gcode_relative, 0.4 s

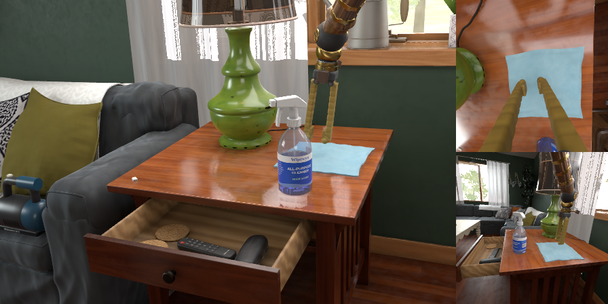R 849 669 697, 2 14 -99, -1 -99 -14, 33. Camera -645 274 1188, 85 41 -33, 41 -91 -7

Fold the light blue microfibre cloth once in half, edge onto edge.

G91 G1 X-9.1 Y65.5 Z-8.8 A2.5 B0.5 C0.0 S33.5
